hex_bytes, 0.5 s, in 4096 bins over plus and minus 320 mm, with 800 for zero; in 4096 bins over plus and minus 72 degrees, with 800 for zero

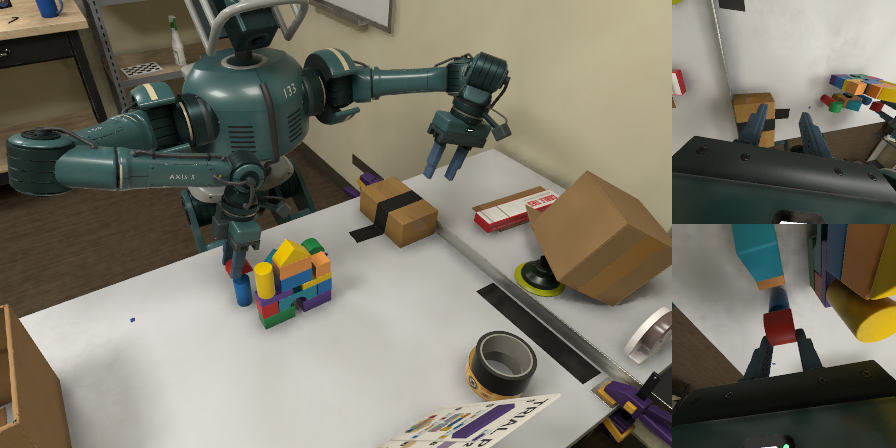R -206 630 653, -22 97 -14, 52 0 -85, 33. L 213 503 794, -29 95 -11, -89 -31 -34, 45. Base. Camera 744, 0 63 78, 100 0 0

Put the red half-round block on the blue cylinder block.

8237FB88B80080E801FEA800800800800800800971800800800
